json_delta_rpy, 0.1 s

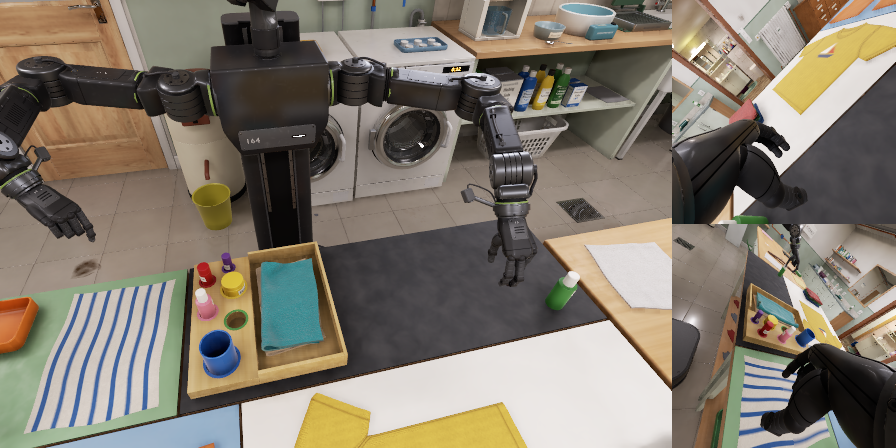R 332 -438 172, 0 0 -100, 57 82 0, 33, tips 13 8 104, 13 70 105, 6 37 62, -8 34 55, -18 33 50. L 581 388 135, 0 0 -100, -100 7 0, 49, tips 13 -9 105, 20 -70 105, 5 -70 105, -9 -34 56, -18 -33 50. Base. Camera 974 -54 715, -71 18 -69, 23 97 2

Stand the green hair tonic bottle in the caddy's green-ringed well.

{"left": {"position": {"x": 4.6, "y": 23.0, "z": 0.8}, "rotation": {"roll": 0.1, "pitch": -0.1, "yaw": 2.4}}}
